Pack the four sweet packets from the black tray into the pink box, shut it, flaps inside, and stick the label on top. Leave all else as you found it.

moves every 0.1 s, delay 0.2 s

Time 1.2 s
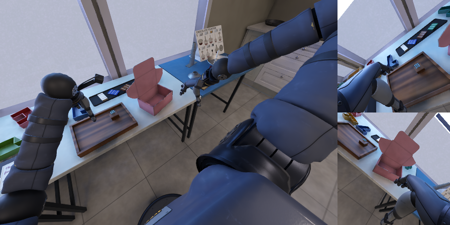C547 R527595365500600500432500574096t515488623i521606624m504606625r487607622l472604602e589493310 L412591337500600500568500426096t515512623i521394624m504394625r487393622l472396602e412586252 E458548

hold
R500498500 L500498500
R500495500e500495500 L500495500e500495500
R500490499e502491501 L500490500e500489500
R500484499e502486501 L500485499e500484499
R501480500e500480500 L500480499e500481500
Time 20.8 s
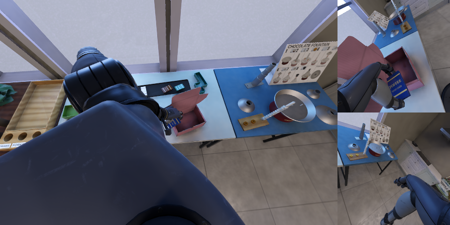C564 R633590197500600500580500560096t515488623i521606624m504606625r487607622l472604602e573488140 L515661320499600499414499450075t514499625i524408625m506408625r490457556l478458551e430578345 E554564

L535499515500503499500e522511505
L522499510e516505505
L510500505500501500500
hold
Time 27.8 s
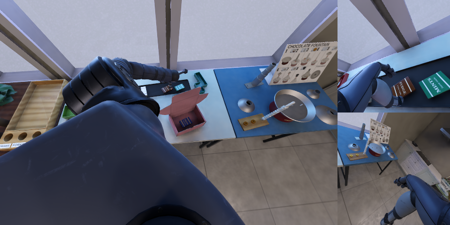C564 R633590197500600500580500560096t515488623i521606624m504606625r487607622l472604602e573488141 L497679401500600500551500414061t515491625i523415625m506415625r490460566l478461560e449589347 E554564

L501522500
L500524500
L500521500
L500515500
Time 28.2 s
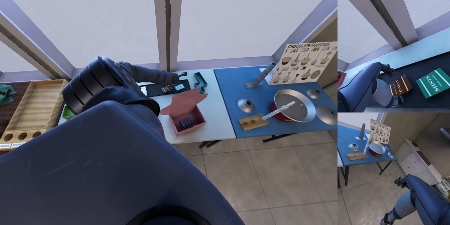C564 R633590197500600500580500560096t515488623i521606624m504606625r487607622l472604602e573488141 L497688401500600500551500414061t515491625i523415625m506415625r490460566l478461560e453594345 E554564

hold
L500502500
hold
hold
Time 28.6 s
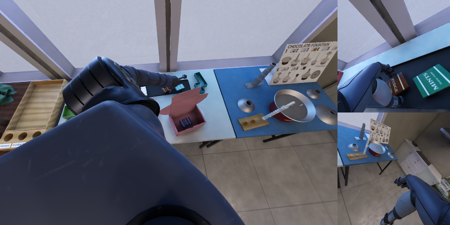C564 R633590197500600500580500560096t515488623i521606624m504606625r487607622l472604602e573488141 L497691402500600500551500414061t515491625i523415625m506415625r490460566l478461560e455596344 E554564

Lt500497500i500504500m500504500
Lt500489500i500512500m500512500
L500501499i500512500
L500501499500499500500t500489500i500507500m500507500
Lt500500499i500500499m500500499
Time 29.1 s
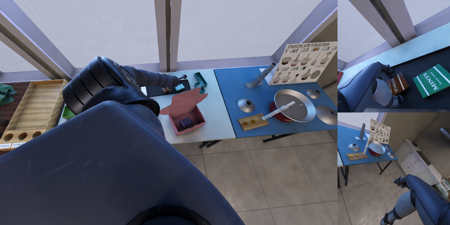C564 R633590197500600500580500560096t515488623i521606624m504606625r487607622l472604602e573488141 L498691402500600500551500414050t515487625i523422626m506422625r490460566l478461560e455596344 E554564

L499502500500500500500t501495499i500502499m500502499r500500499l500500499
Lt501491499i500504500m500504499r500500497l501500497
L499501500t501488499i500505500m500505499
Lr500500497l501499497
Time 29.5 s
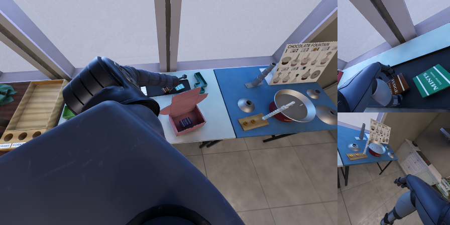C564 R633590197500600500580500560096t515488623i521606624m504606625r487607622l472604602e573488141 L498691402500600500551500414047t515486624i524424625m506424625r490460565l479461558e455596344 E554564

Lt501488499i499507499m500507499r500500497l501499498
Lr500500497l500500498
Lr500500497l500500498
hold
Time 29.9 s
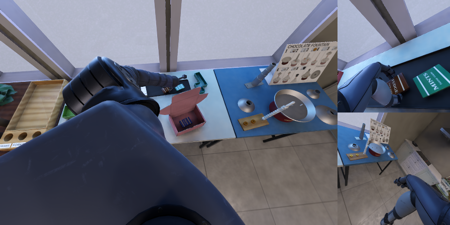C564 R633590197500600500580500560096t515488623i521606624m504606625r487607622l472604602e573488141 L497691402500600500551500414045t515485625i524425625m507425625r490460561l479460555e455596344 E554564

L500500500r500499497l500499498
L500493500
L499484499
L495471496500502500500t501487498r499499498l500499498
L490464490500505500500
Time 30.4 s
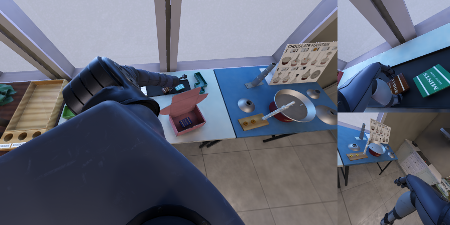C564 R633590197500600500580500560096t515488623i521606624m504606625r487607622l472604602e573488141 L498690401500600500551500414045t515485625i524425625m507425625r490459558l479460553e455595344 E554564

L475467476500511500500e455461509
L461474462500518500500r500498499e448449507
L453479453500522500500e451440505
L452480451499523500500
